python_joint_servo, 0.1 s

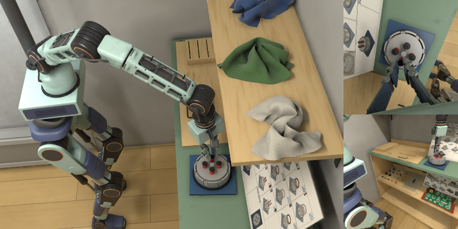R joints 46 51 19 70 -14 58 -143, 561 -354 964, 8 0 -100, -89 -45 -7, 15. Torso joints 398. Base. Camera 476 -1106 2109, -2 63 -77, 99 -8 -9
arm.servo_j([0.797, 0.885, 0.336, 1.214, -0.251, 1.014, -2.498])
arm.gripper.move(0.015)
torso.move(0.398)
base.move(0.000, 0.000, 0.000)

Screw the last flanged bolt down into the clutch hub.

arm.servo_j([0.834, 0.895, 0.403, 1.216, -0.310, 1.018, -2.764])
